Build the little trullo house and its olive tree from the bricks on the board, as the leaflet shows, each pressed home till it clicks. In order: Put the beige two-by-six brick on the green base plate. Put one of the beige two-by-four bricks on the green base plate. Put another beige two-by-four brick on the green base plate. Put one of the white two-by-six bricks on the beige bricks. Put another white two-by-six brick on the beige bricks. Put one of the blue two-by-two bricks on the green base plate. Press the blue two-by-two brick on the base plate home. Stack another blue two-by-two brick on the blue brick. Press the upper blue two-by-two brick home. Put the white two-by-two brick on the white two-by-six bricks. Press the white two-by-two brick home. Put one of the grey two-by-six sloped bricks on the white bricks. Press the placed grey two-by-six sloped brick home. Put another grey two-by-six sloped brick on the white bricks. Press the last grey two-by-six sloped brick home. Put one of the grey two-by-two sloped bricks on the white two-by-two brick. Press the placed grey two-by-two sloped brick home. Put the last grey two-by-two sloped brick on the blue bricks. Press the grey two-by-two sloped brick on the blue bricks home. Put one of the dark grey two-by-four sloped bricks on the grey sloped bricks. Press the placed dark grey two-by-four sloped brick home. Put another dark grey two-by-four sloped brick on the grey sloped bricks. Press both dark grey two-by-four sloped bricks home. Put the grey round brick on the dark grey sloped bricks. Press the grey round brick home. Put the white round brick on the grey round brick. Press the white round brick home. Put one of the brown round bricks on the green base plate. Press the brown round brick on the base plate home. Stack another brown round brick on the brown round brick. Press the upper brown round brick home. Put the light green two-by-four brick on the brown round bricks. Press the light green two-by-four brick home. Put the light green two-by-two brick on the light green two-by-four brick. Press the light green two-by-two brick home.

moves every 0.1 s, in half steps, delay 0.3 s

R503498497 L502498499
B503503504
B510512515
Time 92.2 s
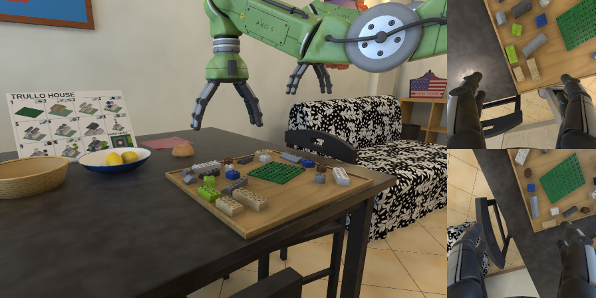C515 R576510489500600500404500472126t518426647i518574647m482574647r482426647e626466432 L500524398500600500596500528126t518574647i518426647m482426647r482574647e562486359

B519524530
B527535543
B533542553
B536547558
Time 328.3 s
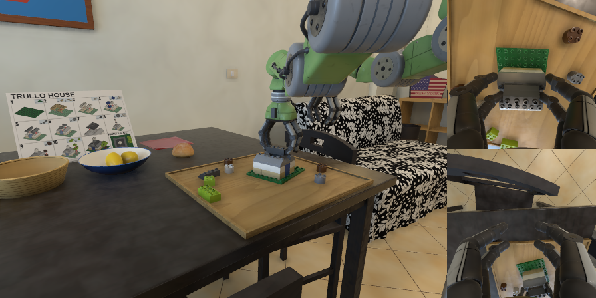C515 R595539499500600500554500416045t518469647i518530647m482530647r482470646e614494426 L543554451502600504575501434079t519547647i518452647m482462646r482538645e540497372

Lm500508502r500491502
Lm500510500r500490500
Lm500497501r500503501
Lm500489500r500511500
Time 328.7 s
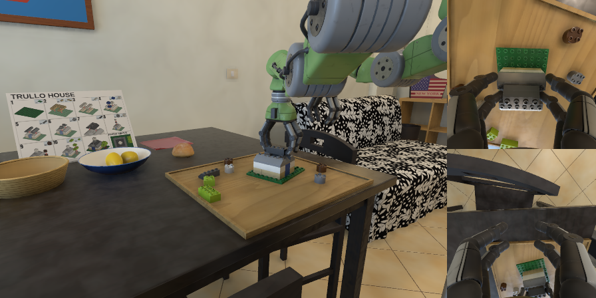C515 R595539499500600500554500416045t518469647i518530647m482530647r482470646e614494426 L544554451502600504575501434079t519547647i518452647m482462648r482538648e540497372

Lm500482498r500519499
Lm500485498r500519498
Lm500497499r500516497
Lm500504499r500500498
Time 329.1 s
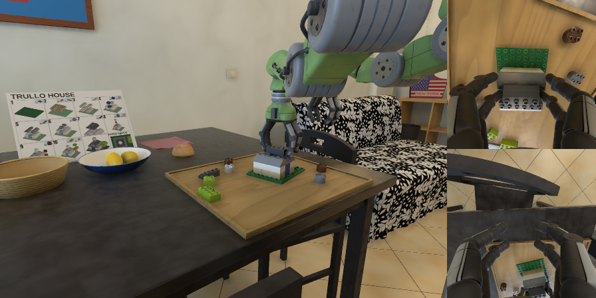C515 R595539499500600500554500416045t518469647i518530647m482530647r482470646e614494426 L544554451502600504575501434079t519547647i518452647m482457649r482542649e540497372

Lr500493499
Lr500490500
hold
Lm500501500
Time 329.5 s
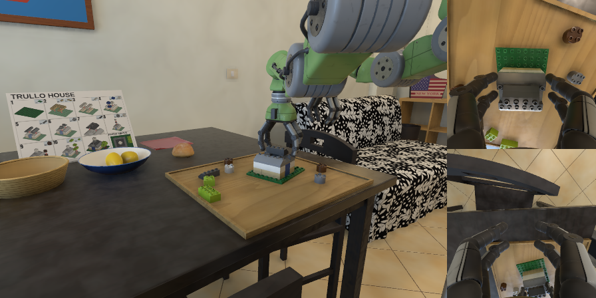C515 R595539499500600500554500416045t518469647i518530647m482530647r482470646e614494426 L544554451502600504575501434079t519547647i518452647m482450647r482556647e540497372

hold
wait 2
L500494497
L499490498
L499486498
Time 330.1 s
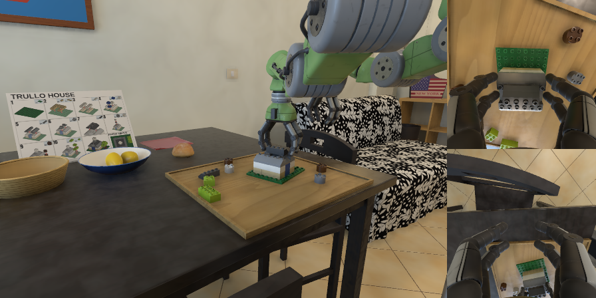C515 R595539499500600500554500416045t518469647i518530647m482530647r482470646e614494426 L544554451502600504575501434079t519548647i518452647m482452647r482548647e540497372

L500482497
L499476496497500503500
L498474494494500505500
L495484494488500510500
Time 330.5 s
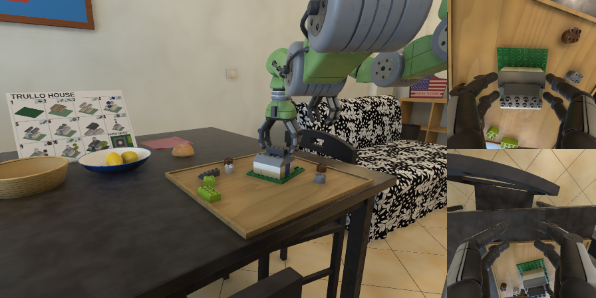C515 R595539499500600500554500416045t518469647i518530647m482530647r482470646e614494426 L543552451502600504575501434079t519548647i518452647m482452647r482548647e540496372

L494496492483500514500
L492502491481500515500
L492502491481500515500
L495500491485500513500
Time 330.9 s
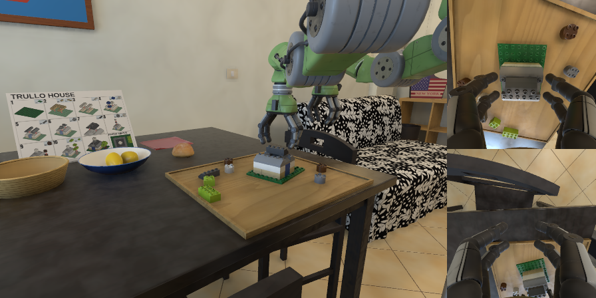C515 R595539499500600500554500416045t518469647i518530647m482530647r482470646e614494426 L542549450496600496575501434079t519548647i518452647m482452647r482548647e541490375

L498498494491500508500
L498500494495500504500
hold
hold
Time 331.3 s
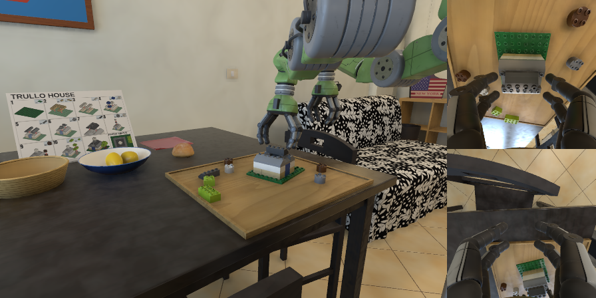C515 R595539499500600500554500416045t518469647i518530647m482530647r482470646e614494426 L541549449488598486575500434079t519548647i518452647m482452647r482548647e542484380

L500498497
Lt500490500i500508500m500508500r500491500
Lt500478500i500517500m500518500r500481500
Lt500480500i500517500
Li500515500m500515500r500485500
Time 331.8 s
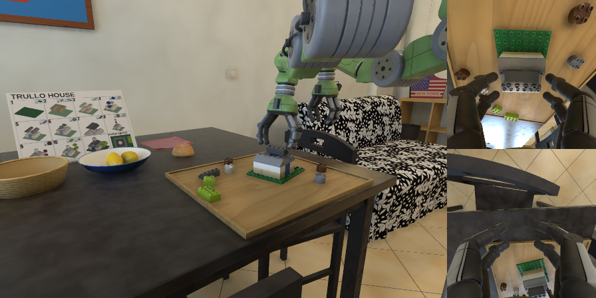C515 R595539499500600500554500416045t518469647i518530647m482530647r482470646e614494426 L541549448486598485575500434077t519546647i518453647m482453647r482547647e543483381

Li500509500
hold
hold
hold
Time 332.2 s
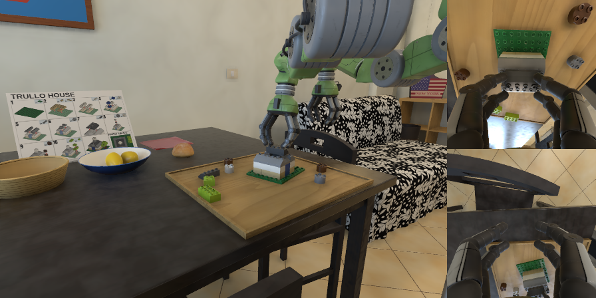C515 R595539499500600500554500416045t518469647i518530647m482530647r482470646e614494426 L541549448486598485575500434041t519527647i518470647m482470647r482529647e543483381

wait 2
L499504498
L499508498
L499510498
L499510498
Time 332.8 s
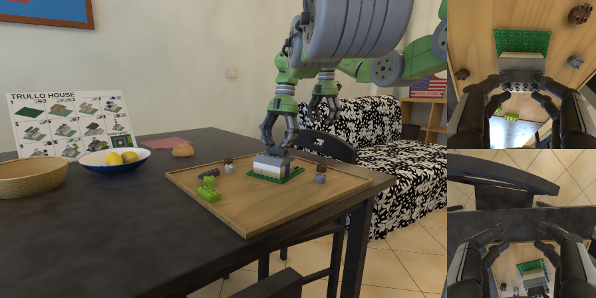C515 R595539499500600500554500416045t518469647i518530647m482530647r482470646e614494426 L541549448487598485575500434036t519526647i518474647m482474647r482526647e543483381

L500516497
L499524496
L498530494i500498501r500499499
L498532494t499500500i500497501
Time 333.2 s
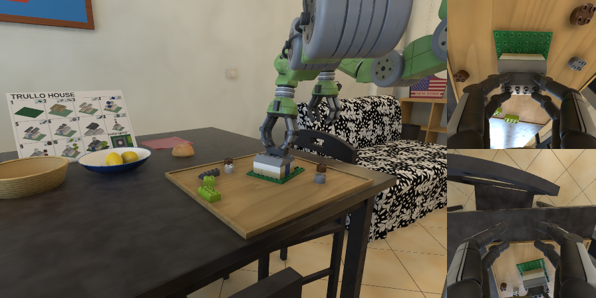C515 R595539499500600500554500416045t518469647i518530647m482530647r482470646e614494426 L541551449487598485575500434035t519526647i518475646m482474647r482527647e543484382

L498534494500500497500i500496502m500501500
L498532494502500496500
L498532494502500496500t498500501i500494503m500501501r500498501
L498530494500500497500
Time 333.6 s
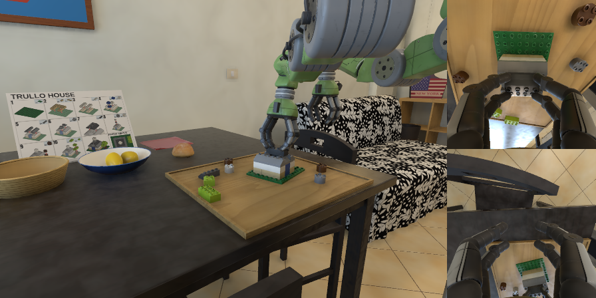C515 R595538499500600500554500416045t518469647i518530647m482530647r482470646e614494427 L541552449487598486575501434035t519526646i518475646m482474646r482527646e543485382

L499524493
L501516494494500502500
L499506496493500504500
L499496496493500504500t501501500i500499499m500501500r500500501
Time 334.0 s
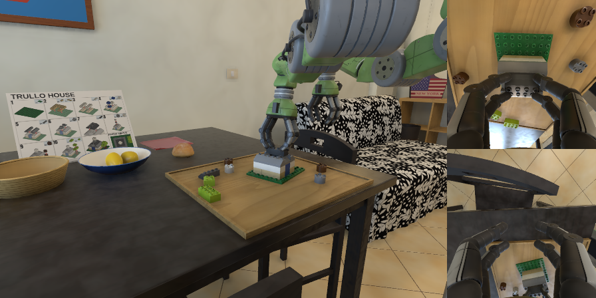C515 R595538499500600500554500416045t518469647i518530647m482530647r482470646e614494427 L541552449489599489575501434035t518526647i518475647m482474646r482527646e542486380

L499484496t502502500
L499474496498500501500i500499498r500501500
L499472496t501500500i500500499
L501480494t500499500i500500501
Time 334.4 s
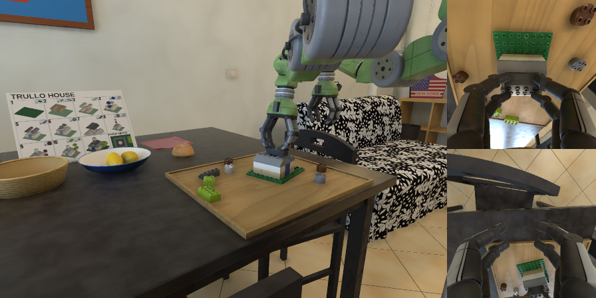C515 R595539500500600500554500416045t518469647i518530647m482530647r482470646e614494427 L541551449487598484575500434037t518526647i518474647m482474647r482526647e542485381

L500488497t499499500i500500501
hold
hold
hold
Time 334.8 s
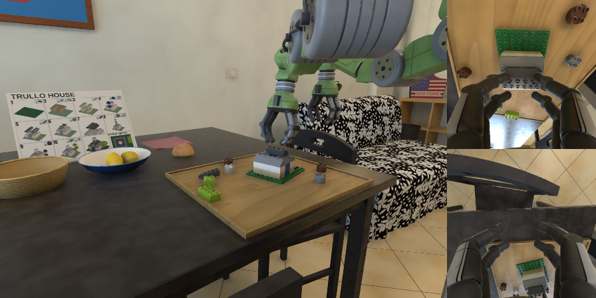C515 R595538499500600500554500416045t518469647i518530647m482530647r482470646e614494426 L541546448487598484575500434037t519526647i518473646m482474647r482527647e543480381

hold
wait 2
L496488495500496500500t500506500i500495500m500494500r500505500
L489476496502492499500t500511500i500489500m500488500r500511500
L473470496503482497500t500516500i500484500m500483500r500516500
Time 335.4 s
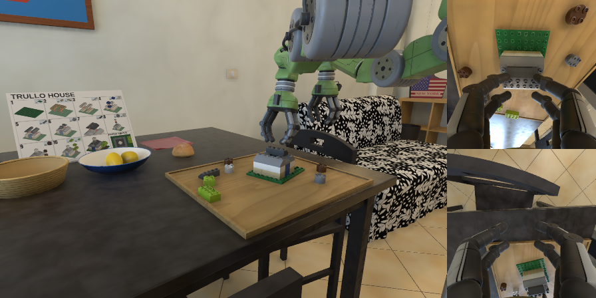C515 R595539499500600500554500416045t518469647i518530647m482530647r482470646e614494426 L541546449487598484575500434037t518526647i518473647m482474647r482527647e543480381

L458472493506470498500t500515500i500484500m500484500r500516500
L441476491507456496500e474508490
Re500502503 L429482489507448496500m500494500e470520491
L423490488507444496500t500502500
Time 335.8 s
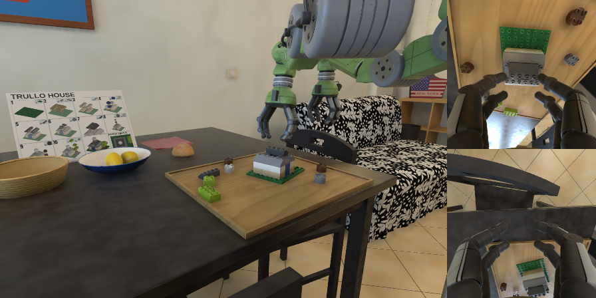C515 R595539499500600500554500416045t518469647i518530647m482530647r482470646e614494426 L538542448489598484580500439055t518536647i518465647m482465647r482535647e541478381

L421496489509444498500
L421504489510444500500
L423508488510442500500
L424512490510442502500
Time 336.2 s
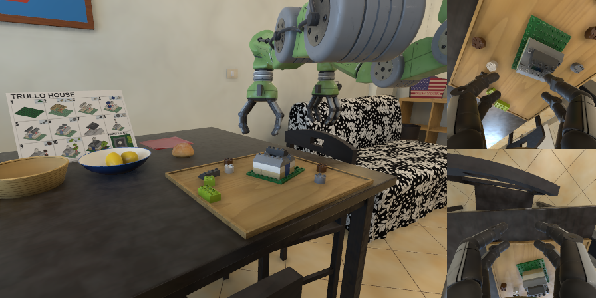C515 R595539499500600500554500416045t518469647i518530647m482530647r482470646e614494426 L525539447497599487596500471076t518546647i518454647m482454647r482546647e535481378

L424516490510444502500
L426522488511444504500
L426528488509446505500
L430536490509448505500
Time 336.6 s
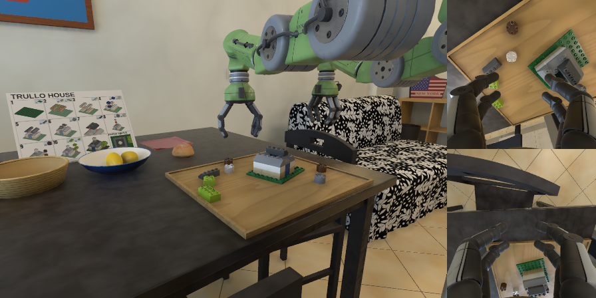C515 R595539499500600500554500416045t518469647i518530647m482530647r482470646e614494426 L509540445501600494599500513076t518546647i518454647m482454647r482546647e529486375

L436540491508452506500
L450548492507460505500
L464550494504472505500
L479544496503484503500
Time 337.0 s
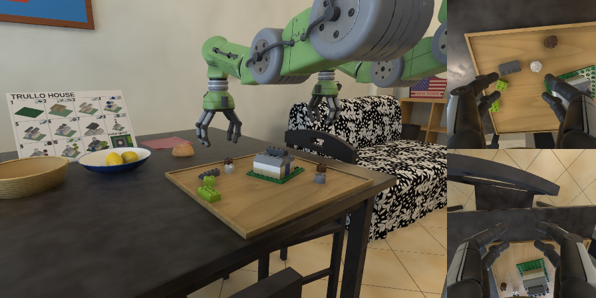C515 R595539499500600500554500416045t518469647i518530647m482530647r482470646e614494426 L491547444500600502584499555076t518546647i518454647m482454647r482546647e524493373

L490536498503492503500
L499524498
L502516496
L500510497
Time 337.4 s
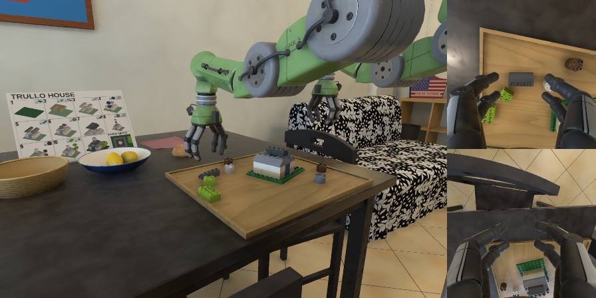C515 R595539499500600500554500416045t518469647i518530647m482530647r482470646e614494426 L484557443497600503572500569076t518546647i518454647m482454647r482546647e523498373

L500506497
L500502500
L502502499
hold
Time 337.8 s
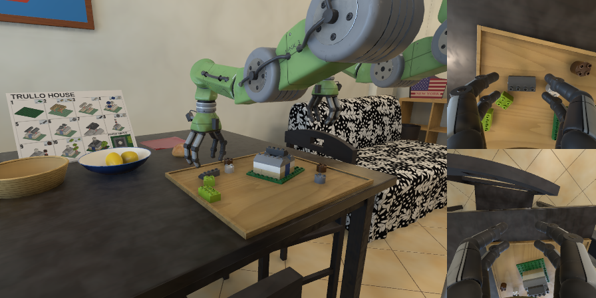C515 R595539499500600500554500416045t518469647i518530647m482530647r482470646e614494426 L484561443496600504572500570076t518546647i518454647m482454647r482546647e523499372

hold
hold
L500506500
L501516502500502500500
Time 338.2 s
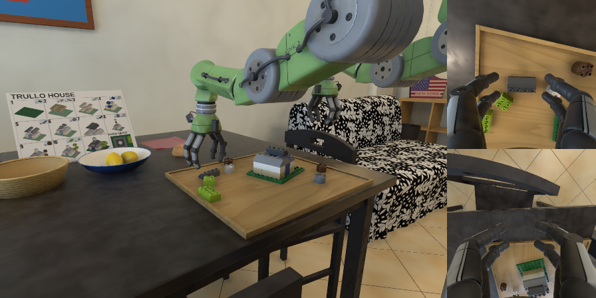C515 R595539499500600500554500416045t518469647i518530647m482530647r482470646e614494426 L484561443496600504572500570076t518546647i518454647m482454647r482546647e523499372

L503524500
L500528497
L500526497
L500522497
L502514499
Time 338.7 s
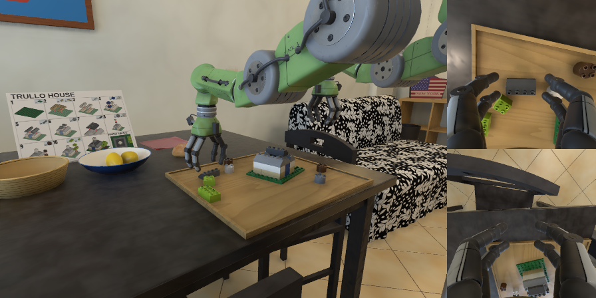C515 R595539499500600500554500416045t518469647i518530647m482530647r482470646e614494426 L484564443496600504572500569076t518546647i518454647m482454647r482546647e523500373

L500510497
hold
L500502497
hold
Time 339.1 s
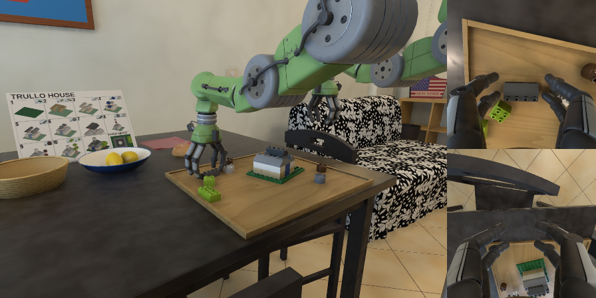C515 R595539499500600500554500416045t518469647i518530647m482530647r482470646e614494426 L484569443496600504572500569076t518546647i518454647m482454647r482546647e523502373

hold
hold
Lt500501500i500498500m500510500r500490500
hold
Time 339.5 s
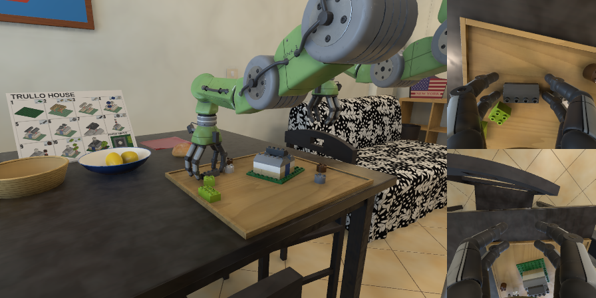C515 R595539499500600500554500416045t518469647i518530647m482530647r482470646e614494426 L484570443496600504572500569076t518546647i518454647m482454647r482546647e523502373

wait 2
Lm500505499r500495499
Lm500507499r500493499
Lm500509499r500491498
Lm500511499r500489498
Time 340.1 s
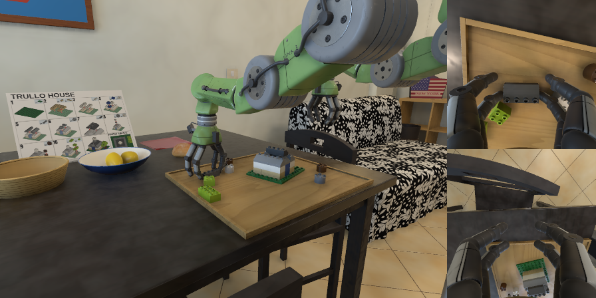C515 R595539499500600500554500416045t518469647i518530647m482530647r482470646e614494426 L484570443496600504572500569079t518547647i518452647m482461647r482539647e523502373

Lm500512499r500488498
Lm500514498r500487498
hold
hold
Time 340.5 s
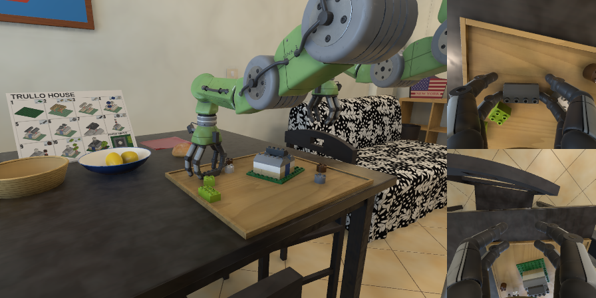C515 R595539499500600500554500416045t518469647i518530647m482530647r482470646e614494426 L484570443496600504572500569079t518547647i518452647m482462647r482537646e523502373

L502488499
L502474499500498500500
L506452498500494500500
L513438497500486500500
L532430497499472498500
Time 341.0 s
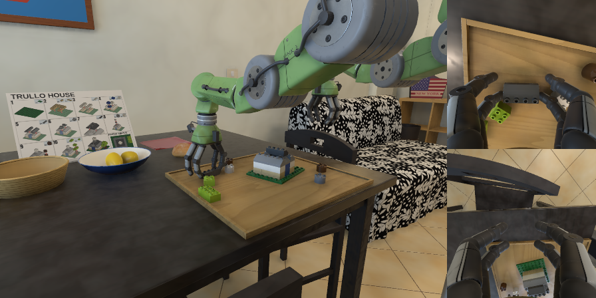C515 R595539499500600500554500416045t518469647i518530647m482530647r482470646e614494426 L484568443496600504572500569079t518547647i518452647m482462647r482537646e523501373

L546430496499458498500
L554438497499448498500
L559448496497444497500
L560458495497442497500
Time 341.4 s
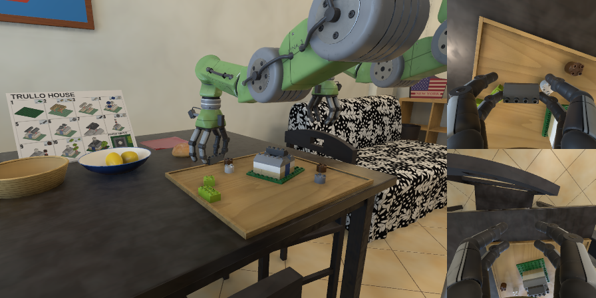C515 R595539499500600500554500416045t518469647i518530647m482530647r482470646e614494426 L489556443496600503561500579079t518547647i518452647m482462647r482537646e524499372

L560464495499442498500
L560470495497442497500
L561474496497442497500
L561478496499440498500
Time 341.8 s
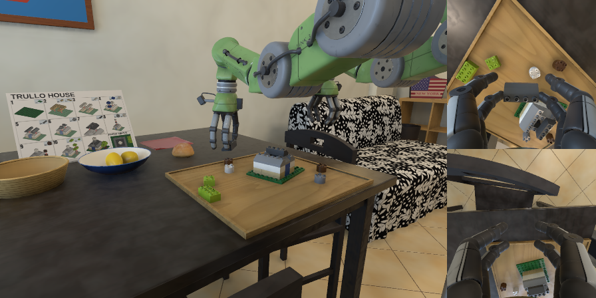C515 R595539499500600500554500416045t518469647i518530647m482530647r482470646e614494426 L502545442496600501520499598079t518547647i518452647m482462647r482537646e530497369

L561482496499440498500
L560486495500442497500
L560492495500442497500
L559498493499444496500e513500497
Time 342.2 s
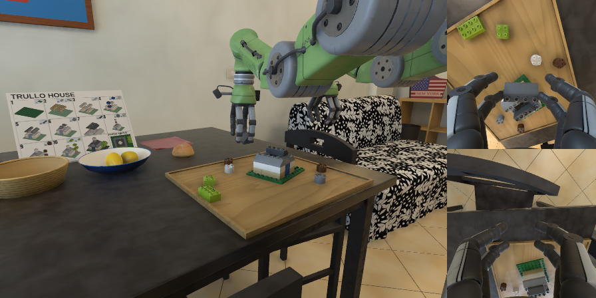C515 R595539499500600500554500416045t518469647i518530647m482530647r482470646e614494426 L515540441497600499477500597079t518547647i518452647m482462647r482537646e533497369

L555502494499448496500e512498495
L545508495500456497500e511504494
L537516495502464499500
L526520497500476500500
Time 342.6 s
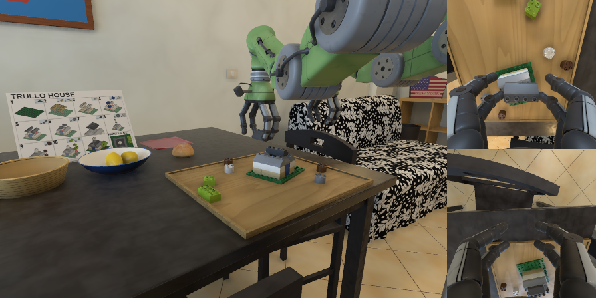C515 R595539499500600500554500416045t518469647i518530647m482530647r482470646e614494426 L527539441499600498440501580079t518547647i518452647m482462647r482537646e536497368

L514524499499486498500
L506522498
L500514497
L500508497
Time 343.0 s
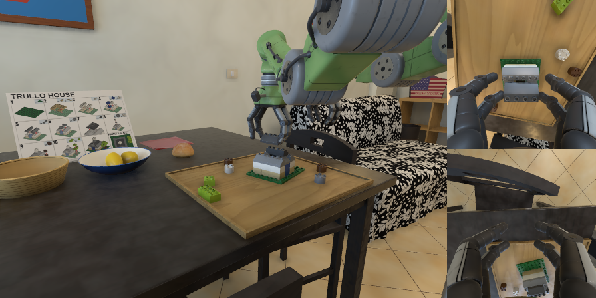C515 R595539499500600500554500416045t518469647i518530647m482530647r482470646e614494426 L533544440500600498425501567079t518547647i518452647m482462647r482537646e538501367

L500506497
L500504497
L499502498
L499502498
